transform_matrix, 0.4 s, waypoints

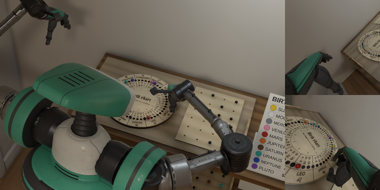R 557 -50 48, -1 1 -100, 83 56 0, 12, tips 18 28 106, 18 66 108, 6 44 74, -10 40 66, -22 39 59. L 431 397 286, 0 1 -100, -100 0 0, 96, tips 15 12 123, 21 -106 124, 4 -106 125, -13 -107 122, -28 -104 102. Base. Camera -614 -561 1414, 61 33 -72, 53 -85 5
right matrix: -0.559 0.829 -0.008 0.557 0.829 0.559 0.007 -0.050 0.010 -0.003 -1.000 0.048; gripper: 0.012; thumb: 0.018 0.028 0.106; index: 0.018 0.066 0.108; middle: 0.006 0.044 0.074; ring: -0.010 0.040 0.066; little: -0.022 0.039 0.059
left matrix: -0.002 -1.000 0.000 0.431 -1.000 0.002 0.007 0.397 -0.007 0.000 -1.000 0.286; gripper: 0.096; thumb: 0.015 0.012 0.123; index: 0.021 -0.106 0.124; middle: 0.004 -0.106 0.125; ring: -0.013 -0.107 0.122; little: -0.028 -0.104 0.102
base: 0.000 0.000 0.000

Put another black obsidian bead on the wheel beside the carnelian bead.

right matrix: -0.318 0.948 0.001 0.698 0.948 0.318 0.016 -0.137 0.015 0.006 -1.000 0.046; thumb: 0.018 0.027 0.106; middle: 0.006 0.044 0.075; little: -0.021 0.039 0.059
left matrix: -0.002 -1.000 0.000 0.431 -1.000 0.002 0.006 0.397 -0.006 0.000 -1.000 0.286
